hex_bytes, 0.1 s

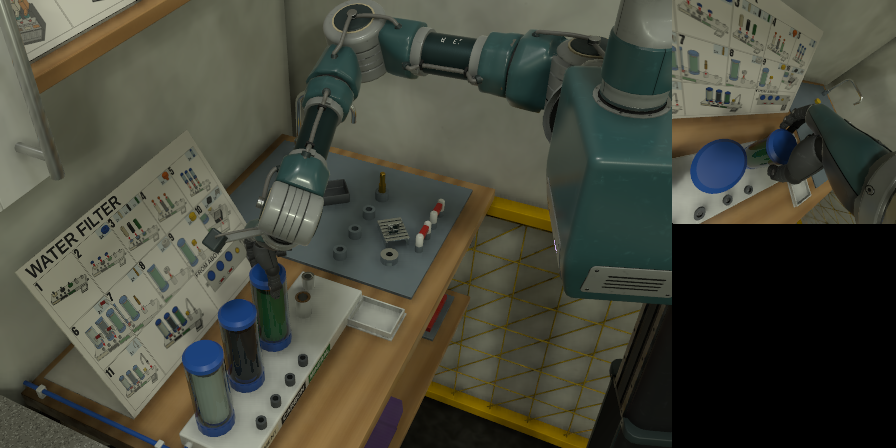R -122 776 813, 0 100 -1, -39 1 92, 60, tips 14 9 124, 23 85 125, 6 84 126, -10 42 56, -22 42 51. Base. Camera 962, -1 64 77, 100 2 0

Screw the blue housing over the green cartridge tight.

80080080080280457F48080C8078018017ED8018007F18018018087EC7FF7F080F800800800
